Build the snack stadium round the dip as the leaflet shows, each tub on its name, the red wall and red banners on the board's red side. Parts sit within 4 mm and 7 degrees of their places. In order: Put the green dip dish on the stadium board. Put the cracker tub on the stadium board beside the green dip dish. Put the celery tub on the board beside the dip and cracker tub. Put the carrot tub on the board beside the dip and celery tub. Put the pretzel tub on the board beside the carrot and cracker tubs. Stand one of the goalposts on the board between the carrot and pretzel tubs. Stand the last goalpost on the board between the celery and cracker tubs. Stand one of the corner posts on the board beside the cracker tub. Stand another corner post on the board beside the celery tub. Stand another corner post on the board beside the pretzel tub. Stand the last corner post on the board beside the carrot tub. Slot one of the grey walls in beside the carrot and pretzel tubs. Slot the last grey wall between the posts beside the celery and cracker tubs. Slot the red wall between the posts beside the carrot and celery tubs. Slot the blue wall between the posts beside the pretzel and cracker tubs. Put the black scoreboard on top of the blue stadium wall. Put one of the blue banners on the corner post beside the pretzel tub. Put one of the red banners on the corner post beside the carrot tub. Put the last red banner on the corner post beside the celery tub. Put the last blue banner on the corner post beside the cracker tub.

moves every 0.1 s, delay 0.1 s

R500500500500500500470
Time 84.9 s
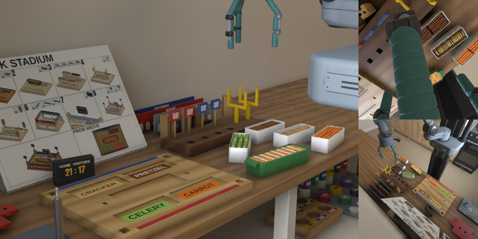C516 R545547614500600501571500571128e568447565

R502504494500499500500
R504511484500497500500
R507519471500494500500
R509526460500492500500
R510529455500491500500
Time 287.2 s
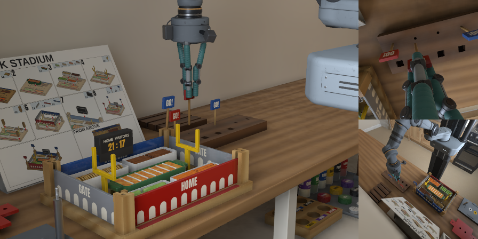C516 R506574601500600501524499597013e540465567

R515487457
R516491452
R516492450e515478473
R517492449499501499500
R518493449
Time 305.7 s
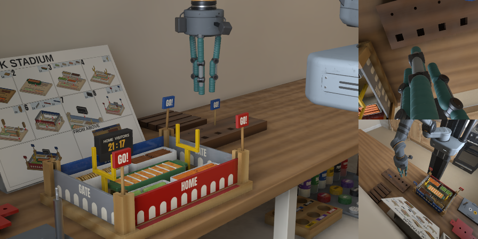C516 R516571594500600500524500597030e552462566

R516504552
R515506550
R512511543
R509517533
R505518519
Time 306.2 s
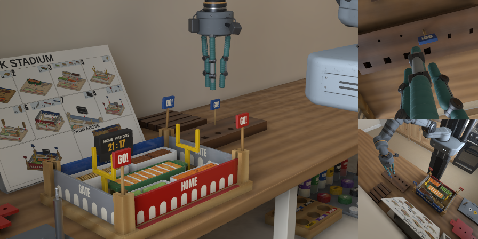C516 R524576620500600500523500597030e555474581

R501515507
R499509500
hold
hold
hold
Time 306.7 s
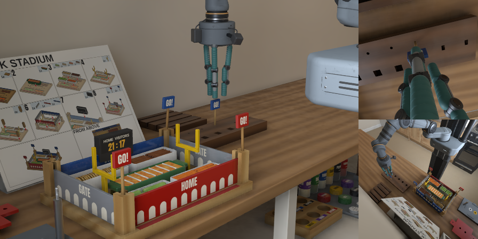C516 R525581623500600500523500597030e554477582

hold
R500508500
R500517500500501499500
R500520500
R499515500500500500500
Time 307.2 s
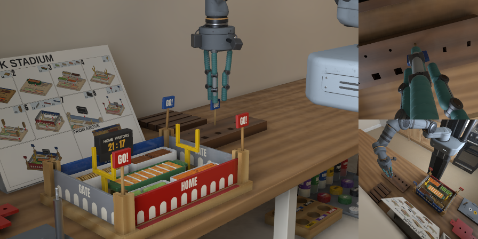C516 R525586623501600500524499597030e554479583

R500508500
hold
hold
R500500500500500500480
hold
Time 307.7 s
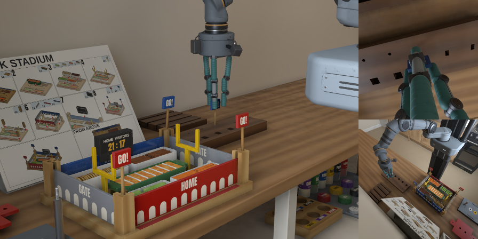C516 R525589623501600500524499597030e553482584

hold
hold
hold
hold
hold
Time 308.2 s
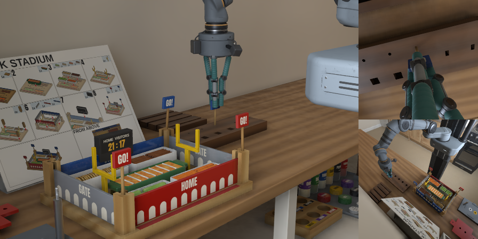C516 R525589623501600500524499597013e553482584

hold
R500489500
R500475499
R497461496
R493454490e504476487
R485456480e499476482
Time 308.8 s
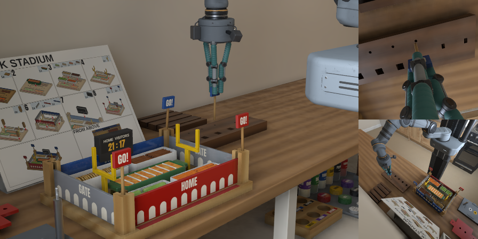C516 R524576622500600501524499597013e554476581

R479464472
R472474464
R469482460
R468489458
R468494458
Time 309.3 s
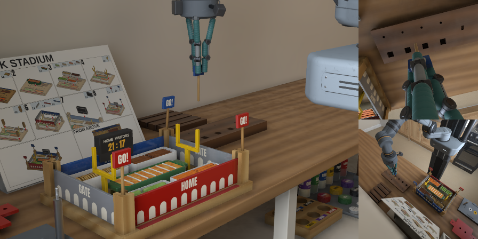C516 R511560604501600501524499597013e550463569

R467497457
R467499457
R467499457
R468499458500501501500
R468499458
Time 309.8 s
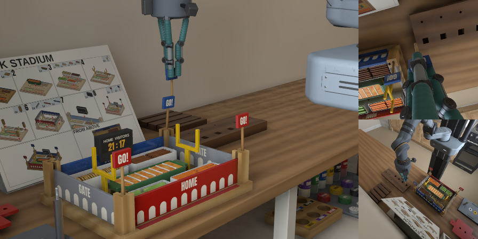C516 R491559578501600501524499597013e537460553

R468499458
R467499457
R467499457
R467499458
R467498458
